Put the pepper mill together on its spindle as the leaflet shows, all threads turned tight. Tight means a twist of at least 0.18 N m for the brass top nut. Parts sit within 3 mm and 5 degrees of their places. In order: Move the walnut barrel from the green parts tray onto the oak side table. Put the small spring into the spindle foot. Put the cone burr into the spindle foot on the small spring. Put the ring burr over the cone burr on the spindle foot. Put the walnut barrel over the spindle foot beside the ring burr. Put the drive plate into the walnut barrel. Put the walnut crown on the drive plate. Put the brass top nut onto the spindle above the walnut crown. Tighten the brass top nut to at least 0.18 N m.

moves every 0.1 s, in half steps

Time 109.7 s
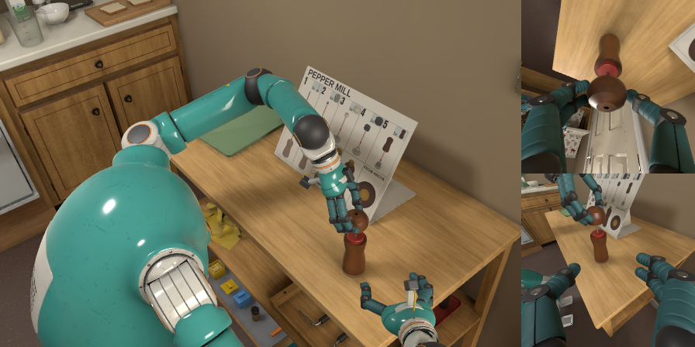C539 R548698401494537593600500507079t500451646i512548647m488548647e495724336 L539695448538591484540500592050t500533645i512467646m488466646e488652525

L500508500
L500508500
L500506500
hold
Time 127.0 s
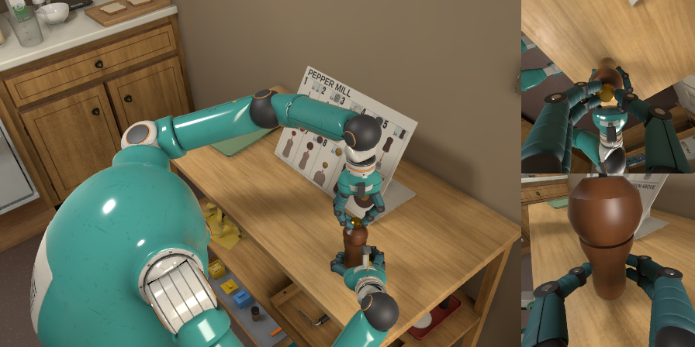C539 R537723443494537593600499507042t500470645i512528646m488532646e489742353 L540695447500600499599500486016t500517645i512483646m488484646e493654501

L500500497501606496500
L500500500500568497500
L500500500500526500500
hold
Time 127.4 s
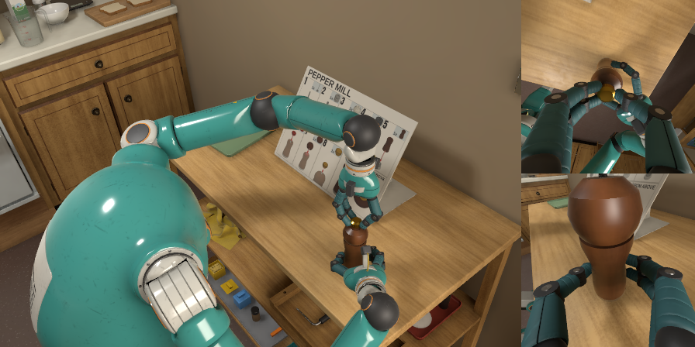C539 R537723443494537593600499507042t500470645i512528646m488532646e489742353 L540695447500600500579500439016t500517645i512483646m488484646e493655501

hold
Rt500518495i500487497m500482496 Lt500490496i500508497m500508497
Rt500529489i500478493m500474492 Lt500497499i500503499m500503499
Rt500534485i500474491m500469490 Lt500501500i500499500m500499500
Rt500535485i500474491 Lt500502500i500498500m500498500
Ri500474491m500469490 Lt500503500i500497500m500497500
Lt500503500i500496500m500496500
hold
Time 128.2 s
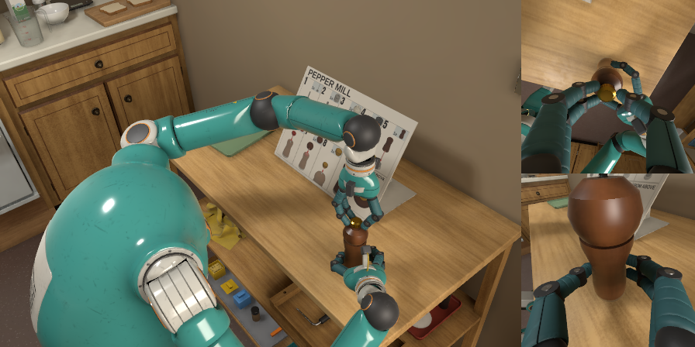C539 R537723443494537593600499507041t500471645i512528646m488531646e489742353 L540695447500600500579500439023t500521645i512480646m488481646e493655501

Lt500502500m500497500
Lt500502500
hold
L502500501500492500500i500499500m500499500e498490499
R500510500 L502500501500452500500t500501500
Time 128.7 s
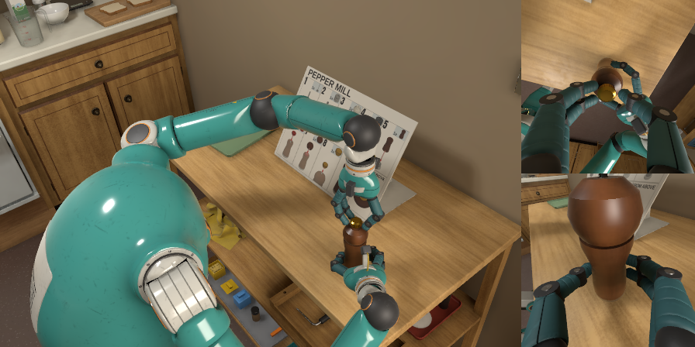C539 R537723443494537593600499507041t500471645i512528646m488531646e490742353 L540695447500600500580500439028t500523645i512478646m488478646e493654501

L502500501500408503500
R501512498 L502498501500386503500
L502502501500380503500e498492503
R500514500 L502502501500380503500
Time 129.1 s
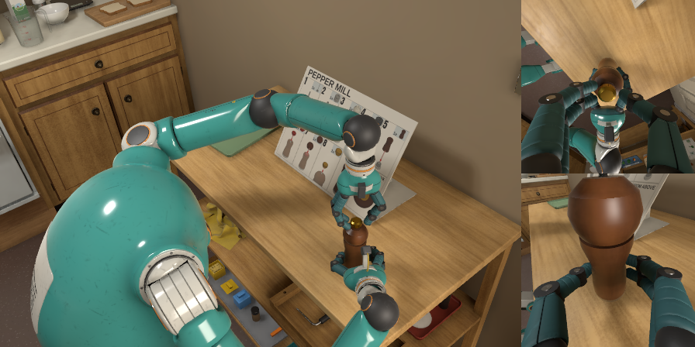C539 R537723443494537593600499507041t500471645i512528646m488531646e490743353 L540695447500600500599500513030t500524645i512477646m488477646e493653501

L502500501500382503500
R501514498 L500502503500384503500e498492503
L500500503500384503500
L499500502500382503500
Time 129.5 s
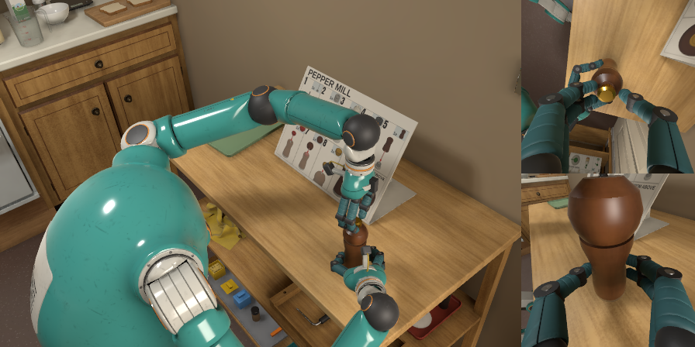C539 R537723443494537593600499507041t500471645i512528646m488531646e489742353 L540695447500600500562500579030t500524645i512477646m488477646e492652502

L498502499500382503500e496494505
L500502500500382503500
L500500500499382502500e498488503
L500502500499382502500
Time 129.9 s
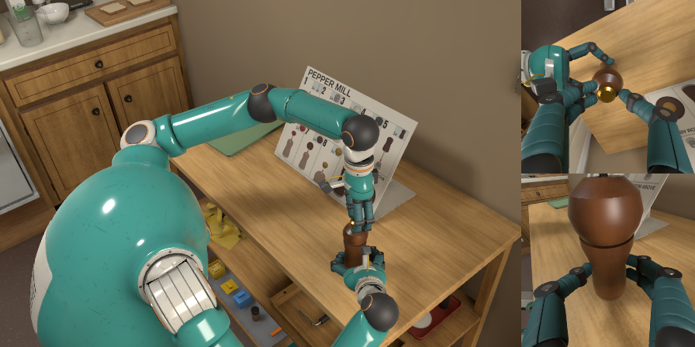C539 R537723443494537593600499507041t500471645i512528646m488531646e489742353 L539695447500600500479500598030t500524645i512477646m488477646e492650502

L498500499499380504500e494484501
L500502497499380504500
L501500498500382503500
L501500498500382503500
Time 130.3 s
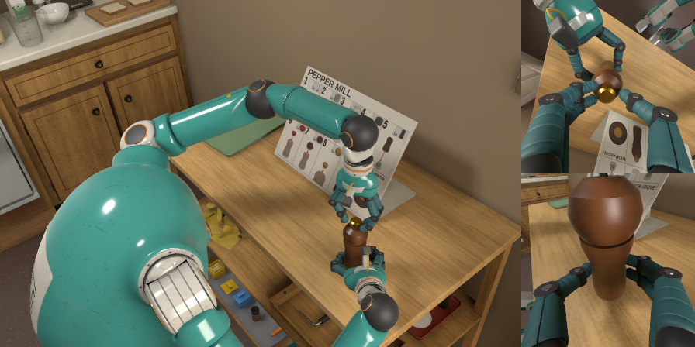C539 R537723443494537593600499507041t500471645i512528646m488531646e489742353 L539695447500600500406500535030t500524645i512477646m488477646e491647502

L501500498500382503500e494484498
L502502497500382503500
L502500497500382503500
L502502497500382503500
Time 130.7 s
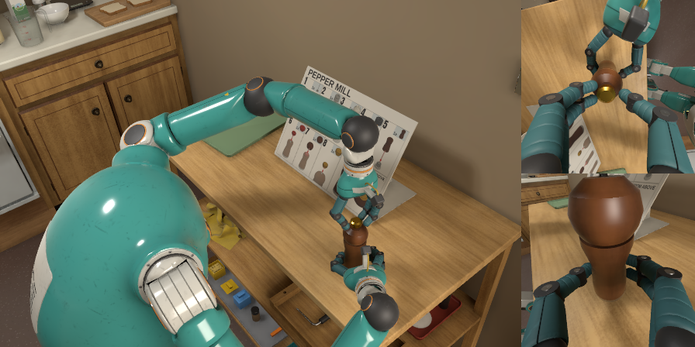C539 R537723443494537593600499507041t500471645i512528646m488531646e489742353 L539695447500600500408500460030t500524645i512477646m488477646e490645501

L503500500500384503500e494484495
L503502500500382503500
L503500500500380503500
L506502499500382503500e491482496
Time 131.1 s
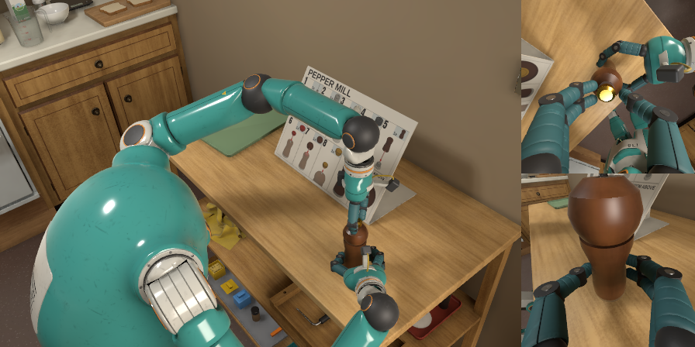C539 R537723443494537593600499507041t500471645i512528646m488531646e490742353 L539695446500600500483500401030t500524645i512477646m488477646e489642500

L504502501502390501500
L503500500502432501500
hold
L502502501500496500500
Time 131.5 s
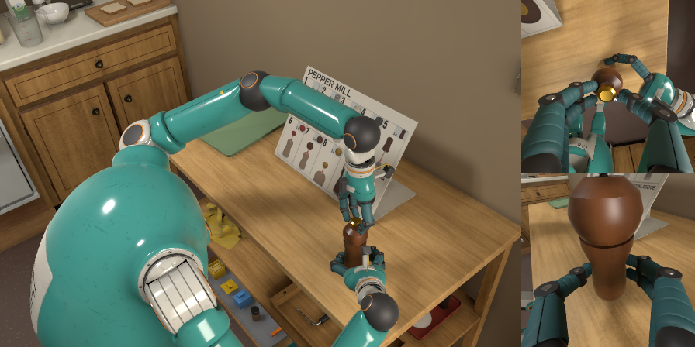C539 R537723443494537593600499507041t500471645i512528646m488531646e489742353 L540695446500600500535500406030t500524645i512477646m488477646e488640499

hold
hold
L501500498
hold
hold
L503502500
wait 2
L503500500
hold
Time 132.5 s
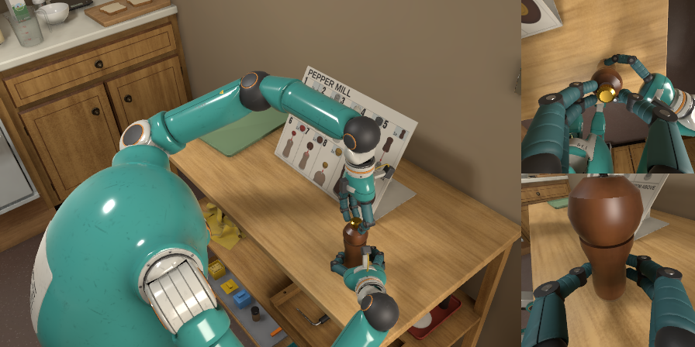C539 R537723443494537593600499507041t500471645i512528646m488531646e489742353 L540695446500600500535500406030t500524645i512477646m488477646e488640499

Lt500495500i500507500m500505500
L502500501i500509500
Lt500495500i500504500
L502500501t500495500i500499500m500505500
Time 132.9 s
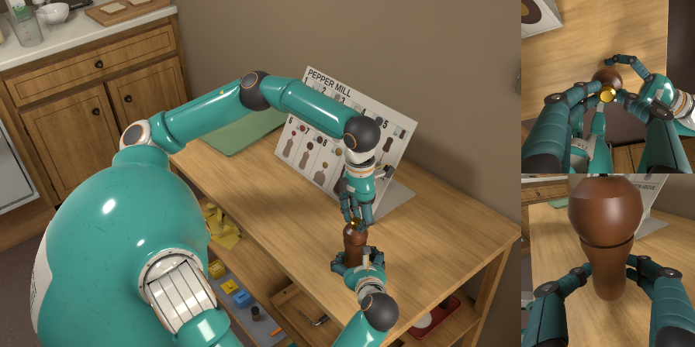C539 R537723443494537593600499507041t500471645i512528646m488531646e489742353 L540695447500600500535500406021t500519645i512482647m488481647e488640499

L502500501500526500500t500495500m500505500
L500500500498574499500t500497499i500503499m500502499
L500502500498606499500t500492496i500508498m500506497e505512506
L502502501500614497500t500487494i500512497m500510496
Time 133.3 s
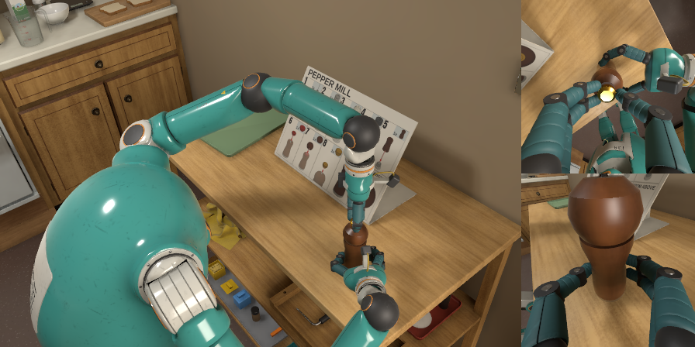C539 R537723443494537593600499507041t500471645i512528646m488531646e489742353 L539695447500600500479500402017t500518645i512483646m488483646e489642500

L502500501500618497500t500486493i500512496m500510496
L502500501500618497500t500486494
L502500501500618497500m500510497e503508502
L502498501500620497500
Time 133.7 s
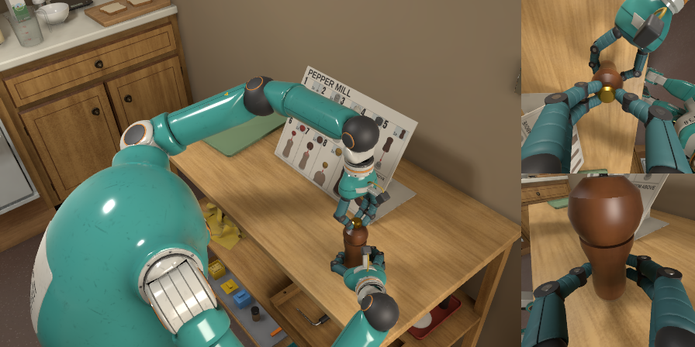C539 R537723443494537593600499507041t500471645i512528646m488531646e489742353 L539695447500600500411500454016t500517645i512484646m488484646e490645501

L502498501500618497500
L502500501500618497500
L502500501500616497500e503508502
L502498501500618497500
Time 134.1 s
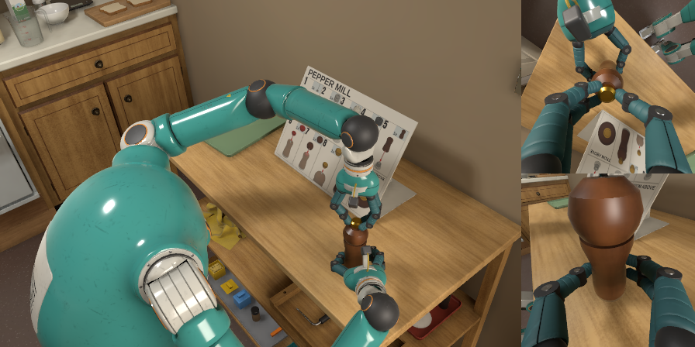C539 R537723443494537593600499507041t500471645i512528646m488531646e489742353 L539695447500600500404500528016t500517645i512484646m488484646e491648502

L503498500501620498500
L504498501501620498500e501510498
L503498500500618497500
L503498500500616497500e500508503
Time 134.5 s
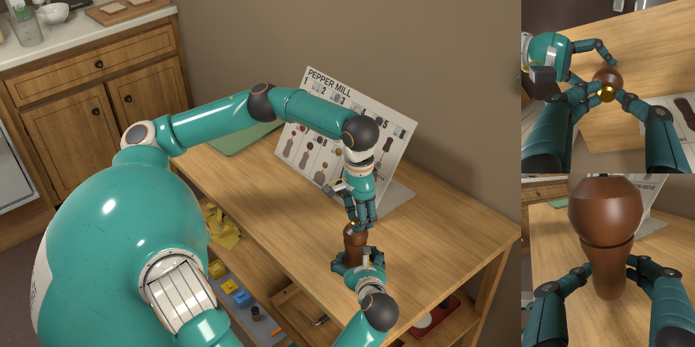C539 R537723443494537593600499507041t500471645i512528646m488531646e489742353 L540695447500600500471500596016t500517645i512483646m488484646e492650502

L503498500500618497500
L503498500500620497500e502504497
L503498500500620497500
L503498500500618497500
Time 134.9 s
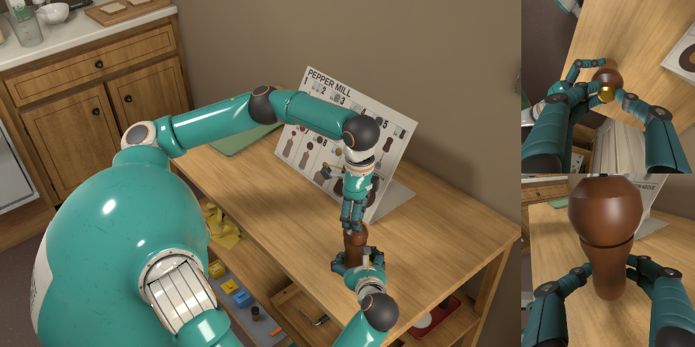C539 R537723443494537593600499507041t500471645i512528646m488531646e489742353 L540695447500600499556500583016t500517645i512483646m488484646e492652502

L503498500501618498500e501506496
L501498498501618498500
L501498498500618497500e501504498
L501498498500618497500
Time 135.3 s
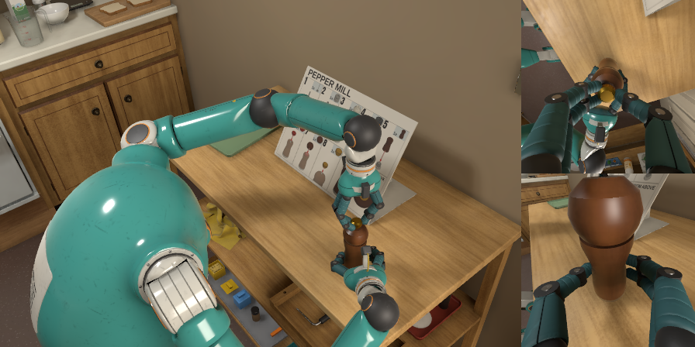C539 R537723443494537593600499507041t500471645i512528646m488531646e489742353 L540695447500600500599500510016t500517645i512483646m488484646e493654501

L501498498500620497500
L501498498500618497500e498498499
L500498500500590497500
L500498500500546497500
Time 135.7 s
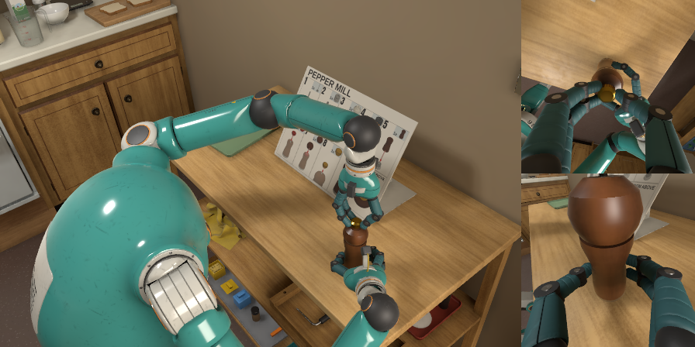C539 R537723443494537593600499507041t500471645i512528646m488531646e490743353 L540695447500600500583500444016t500517645i512484646m488484646e493654501

Lt500488496i500509497m500508497
L502498501t500491497i500507498m500506498
hold
Lm500506497
hold
L503498502
hold
Lt500490496i500508497m500507497
Lt500488495i500509497m500509497
Lt500487495i500511497m500510497
Lt500489496i500508497m500508497
Lt500496499i500503499m500502499
Lt500501500i500499500m500499500
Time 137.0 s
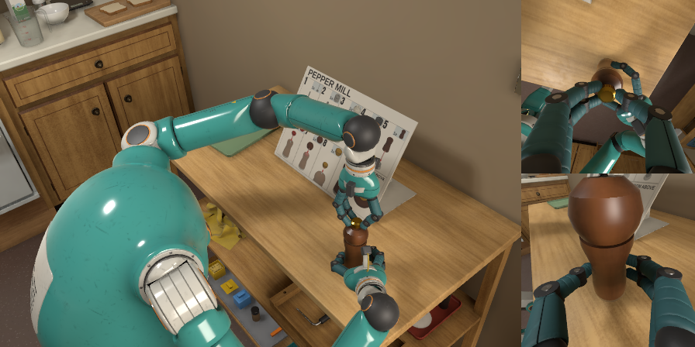C539 R537723443494537593600499507041t500471645i512528646m488531646e490742353 L540695447500600500580500440017t500518645i512483646m488484646e493654501

Lt500502500i500498500m500498500
Lt500503500i500496500m500497500
L502500501t500504500i500496500m500496500
hold
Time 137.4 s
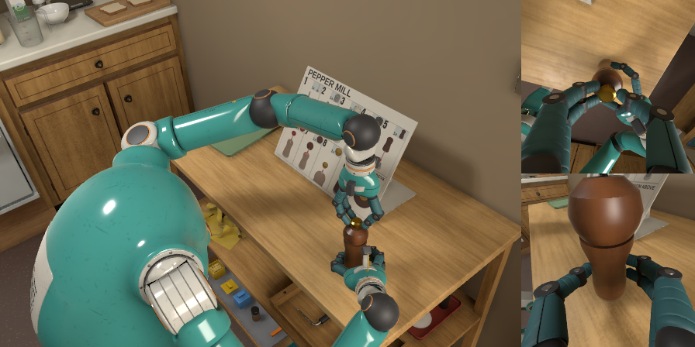C539 R537723443494537593600499507041t500471645i512528646m488531646e490742353 L540695447500600500580499440023t500520646i512481647m488481646e493654501

Li500498500
hold
Lt500501500i500499500m500499500
L500502500500492500500i500499500
L500502500500452503500
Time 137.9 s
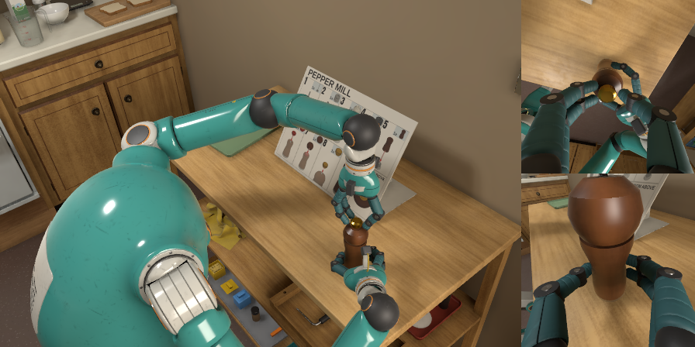C539 R537723443494537593600499507041t500471645i512528646m488531646e490742353 L540695447500600500581499442029t500524646i512478647m488478647e493654502

L502500501500408503500
L502500501500388503500
L502500501500382503500e496492505
L502502501500382503500
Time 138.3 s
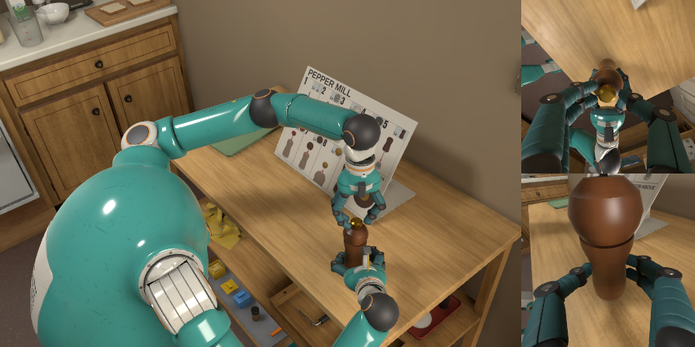C539 R537723443494537593600499507041t500471645i512528646m488531646e489742353 L540695447500600500599500514029t500524646i512477647m488477647e493653502

L502502501500382503500
L502504501499384504500e496494505
L502500501500382503500
L500498500500380503500
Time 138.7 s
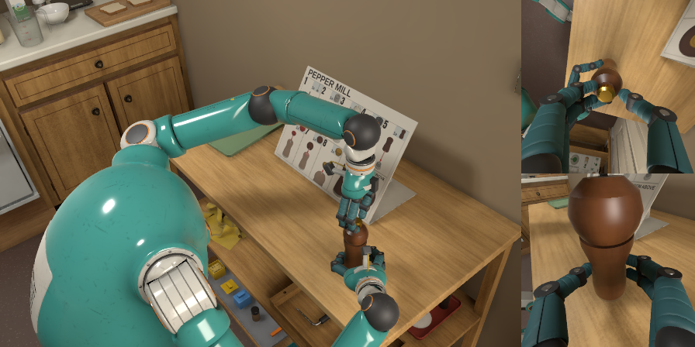C539 R537723443494537593600499507041t500471645i512528646m488531646e489742353 L540695448500600500551500586029t500524646i512477647m488477647e492652502

L500500500500384503500e496490502
L500502500500384503500
L498500499500382503500
L500500500500382503500e496490502
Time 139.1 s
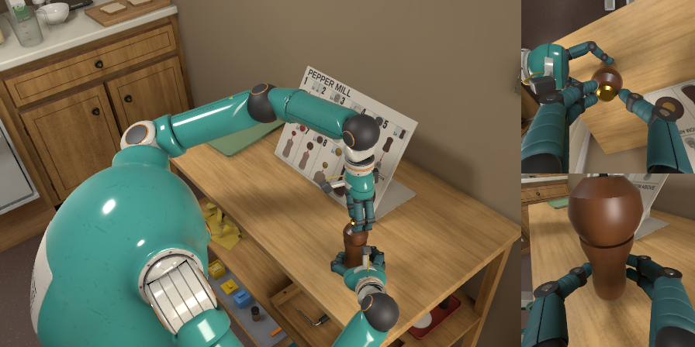C539 R537723443494537593600499507041t500471645i512528646m488531646e489742353 L539695448500600500467500594029t500524646i512477647m488477647e492650502

L500502500499382502500
L501502498499382502500e496486502
L501502498499384504500
L501500498500382503500
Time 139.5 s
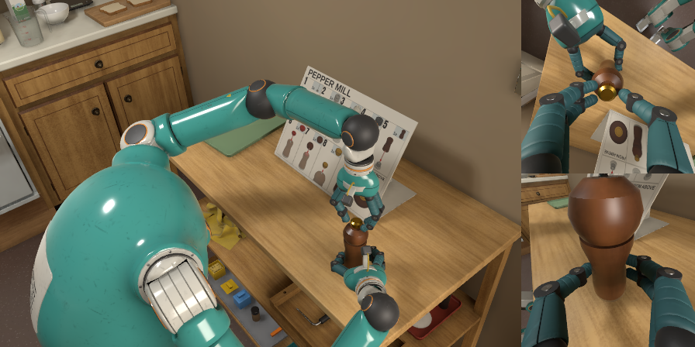C539 R537723443494537593600499507041t500471645i512528646m488531646e489742353 L539695447500600500406500535029t500524646i512477647m488477647e491648502

L501502498500382503500e495486496
L501500498500380503500
L501500498500382503500
L501500498500382503500
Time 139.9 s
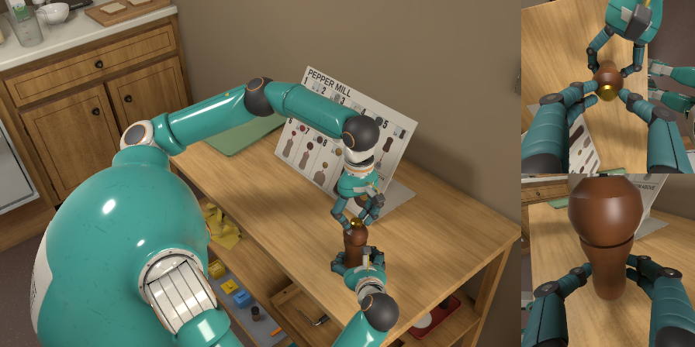C539 R537723443494537593600499507041t500471645i512528646m488531646e489742353 L539695447500600500414500449029t500524646i512477647m488477647e490645501

L503500500500384503500e495484494
L503502500500382503500
L503502500500382503500
L503502500500384503500e494484495
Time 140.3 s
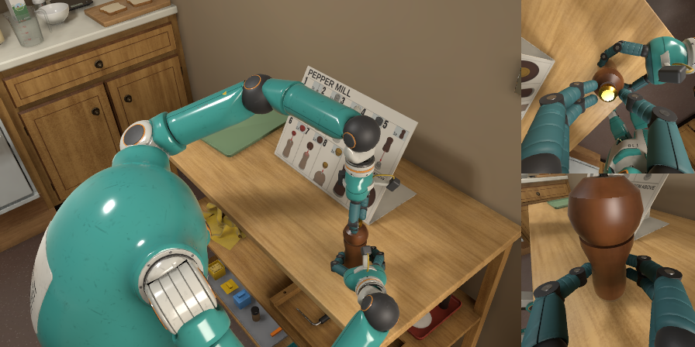C539 R537723443494537593600499507041t500471645i512528646m488531646e489742353 L540695447499600500484500401029t500524646i512477647m488477647e489643500

L503500500502390501500
L503500500500432500500
L503502500500476500500
L502502501500496500500
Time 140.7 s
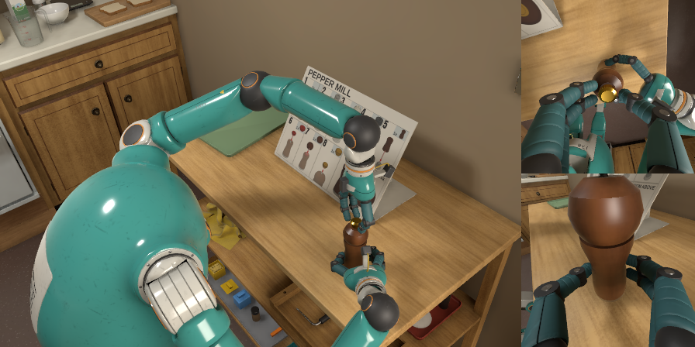C539 R537723443494537593600499507041t500471645i512528646m488531646e489742353 L540695447500600500535500406029t500524646i512477647m488477647e488640500

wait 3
Rt500534486m500468489
hold
L501502498
hold
hold
L502502501
hold
Lt500494500i500505500m500505500
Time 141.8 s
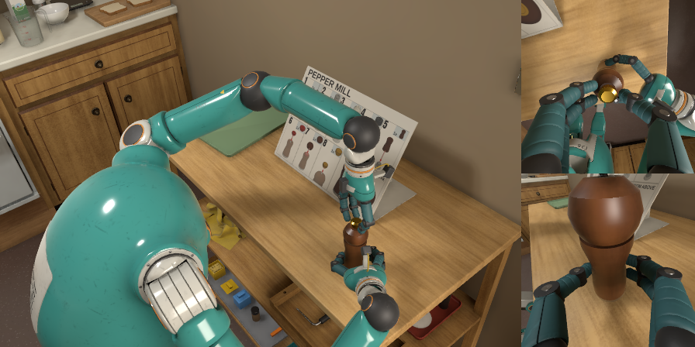C539 R537723443494537593600499507041t500471645i512528646m488531646e489742353 L540695447500600500535500406029t500524646i512477647m488477647e488640500

hold
Li500505500m500505500
Lt500499500i500505500m500505500
Lt500498499i500502500m500502500
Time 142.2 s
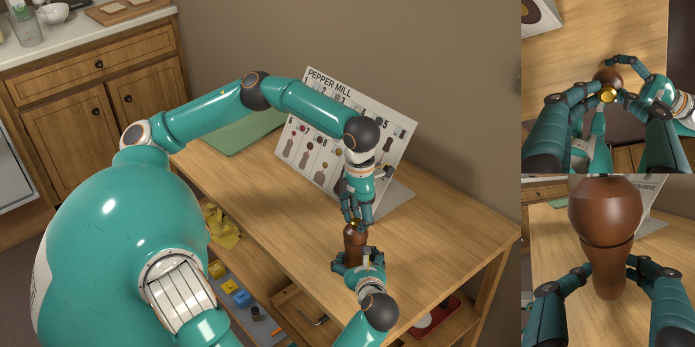C539 R537723443494537593600499507041t500471645i512528646m488531646e489742353 L540695447500600500535500406020t500520646i512483647m488483647e488640500

Lt500493498i500504499m500503499
Lt500487495i500507497m500507497
Lt500483493i500510496m500510496
L500500500500526500500i500510496
L500500500500572500500t500484494i500510496m500510496
L500500500498606499500e505510504
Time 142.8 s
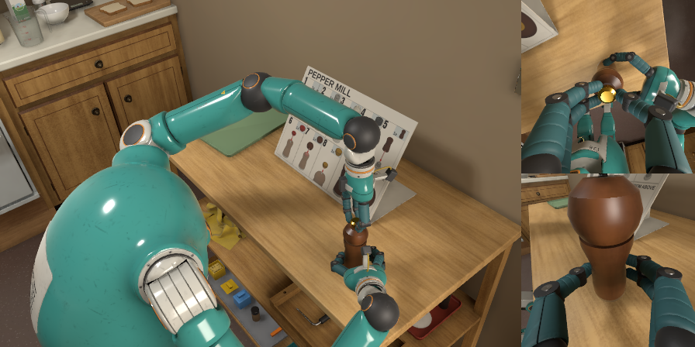C539 R537723443494537593600499507041t500471645i512528646m488531646e489742353 L540695447500600500521500402016t500518645i512484646m488484646e489642500

L499498502500618497500
L499498502500618497500
L500500503500616497500
L500498503500616497500e504510505
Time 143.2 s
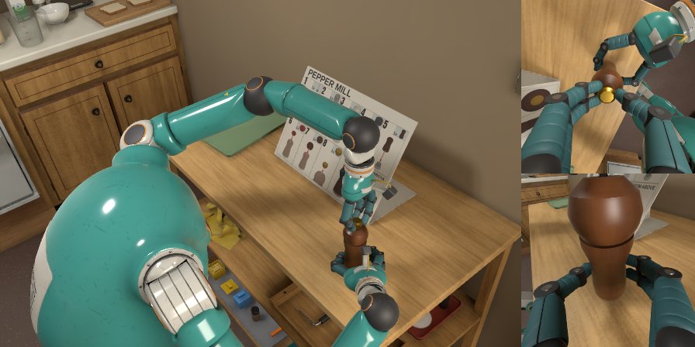C539 R537723443494537593600499507041t500471645i512528646m488531646e489742353 L539695447500600500431500428016t500517645i512484646m488484646e490645501

L500498503500618497500
L500498503500618497500
L502498504500616497500e504508501
L503498502500616497500
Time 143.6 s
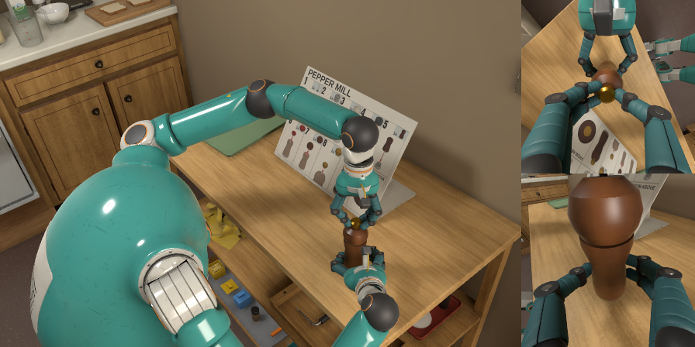C539 R537723443494537593600499507041t500471645i512528646m488531646e489742353 L539695447500600500400500496016t500517645i512484646m488484646e491647502

L503498502500618497500
L503498502500620497500e503506500
L503498502500618497500
L504498501500618497500
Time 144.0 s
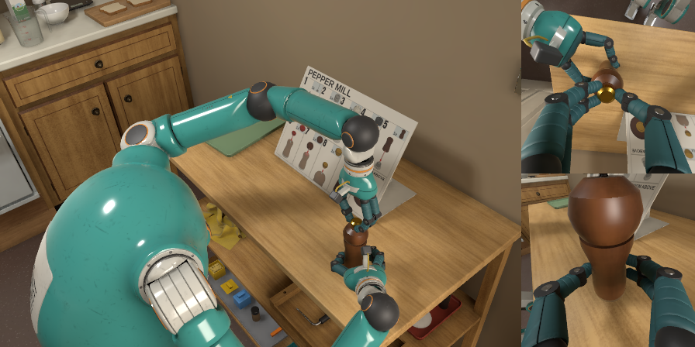C539 R537723443494537593600499507041t500471645i512528646m488531646e490742353 L539695447500600500442500581016t500517645i512484646m488483646e492650503

L504498501500618497500e502510501
L504498501500618497500
L503498500500618497500e502506497
L503498500500618497500t500486494i500512496m500512496
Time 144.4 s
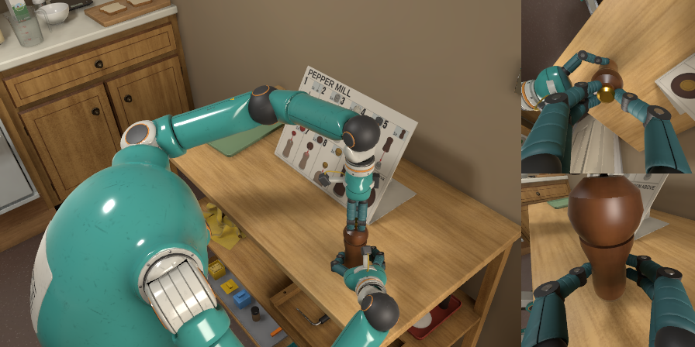C539 R537723443494537593600499507041t500471645i512528646m488531646e489742353 L540696448500600500526500597016t500516645i512483646m488483646e492652502

L504498498500618497500e498502499
L504498498500620497500
L501498498500618497500
L501498498500618497500
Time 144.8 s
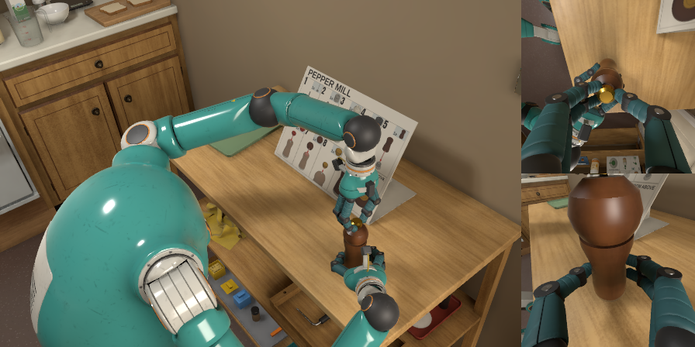C539 R537723443494537593600499507041t500471645i512528646m488531646e489742353 L540696447500600500591500541016t500516645i512484646m488483646e493654502

L501498498500616497500e500498497
L501498498500618497500
L501498498500618497500
L500498500500592497500
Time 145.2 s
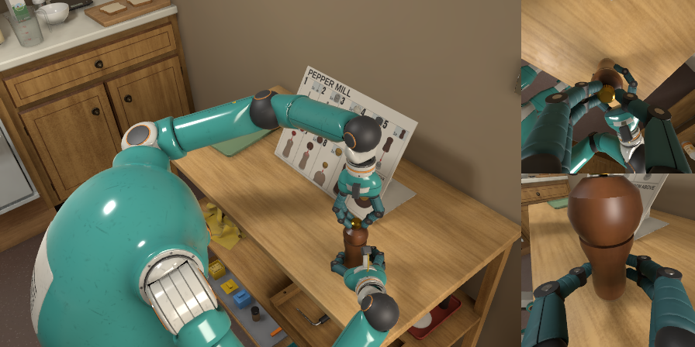C539 R537723443494537593600499507041t500471645i512528646m488531646e490743353 L540696447500600500594500467016t500517645i512484646m488483646e493655501

L500498500500546497500
L500498500500512500500
hold
hold
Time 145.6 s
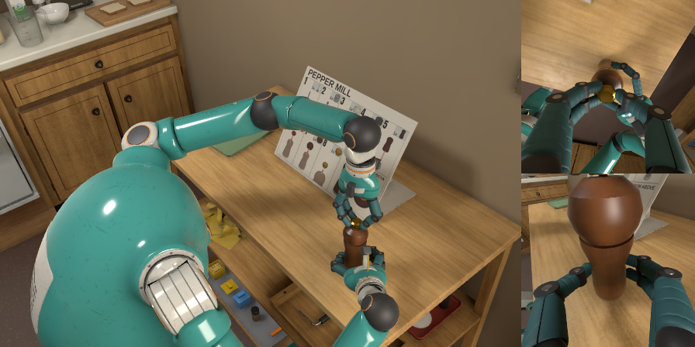C539 R537723443494537593600499507041t500471645i512528646m488531646e490743353 L540696447500600500580500439016t500517645i512484646m488483646e493655501

Lt500493497i500505498m500506498
Lt500499500i500501500m500500501
Lt500501500i500498500m500498500
Lt500502500i500497500m500497500
Lt500503499i500496499m500496499
Lt500505500i500495500m500495500
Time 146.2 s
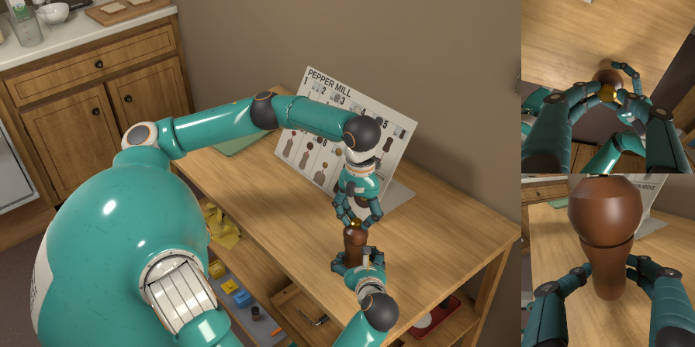C539 R537723443494537593600499507041t500471645i512528646m488531646e490743353 L540695447500600500580500439022t500520646i512481646m488481647e493655501

Lt500504500m500497500
Lm500498500
L502502501500474500500
L502502501500428503500e498494503
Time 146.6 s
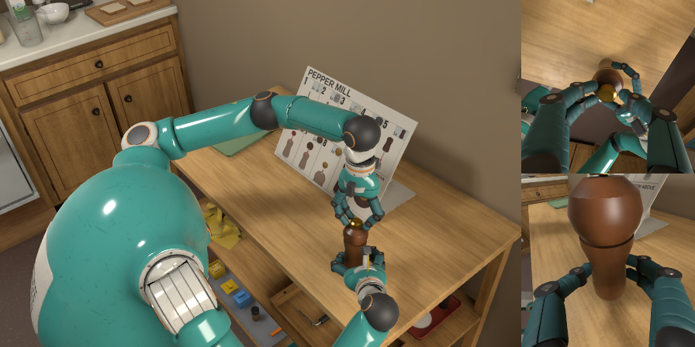C539 R537723443494537593600499507041t500471645i512528646m488531646e490743353 L540695447500600500584500446029t500524646i512478646m488477647e493655501

L502500501500394503500
L502500501500384503500
L502504501500382503500e496492505
L502502501500382503500
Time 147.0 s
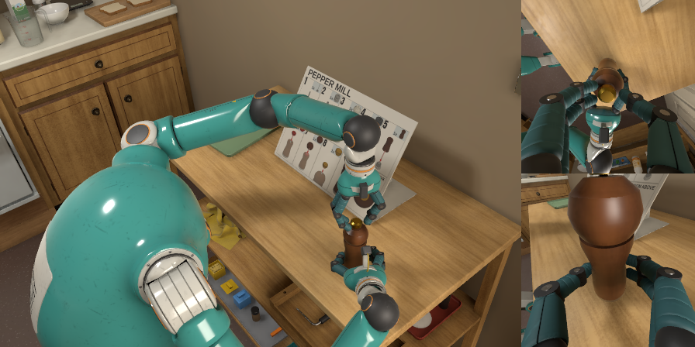C539 R537723443494537593600499507041t500471645i512528646m488531646e489742353 L540696447500600500597500524030t500524646i512478646m488477647e493654502

L502498501500380503500
L500500503499382504500
L500502503500384503500e498492503
L500502500500384503500
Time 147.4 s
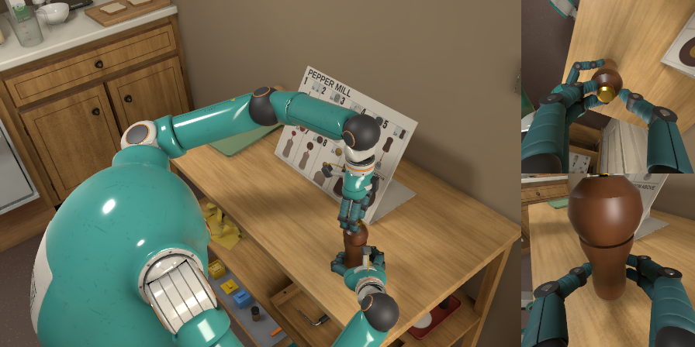C539 R537723443494537593600499507041t500471645i512528646m488531646e489742353 L540695448500600500543500590030t500524646i512478646m488477647e492652502

L498500499500380503500e497488500
L500500500500382503500
L501500498500382503500
L501502498500382503500e494488501
